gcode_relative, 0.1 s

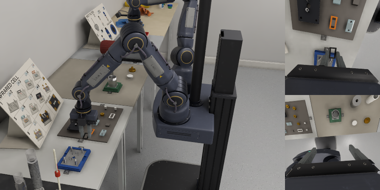R 329 -174 313, 0 0 -100, 0 -100 0, 110. L 428 359 67, 0 0 -100, -100 -9 0, 22. Base. Camera -25 1389 900, 17 -85 -50, -98 -20 1

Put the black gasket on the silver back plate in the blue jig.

T2 G91 G1 X5.4 Y20.7 Z-0.4 A-0.3 B0.1 C-1.1 S18.9
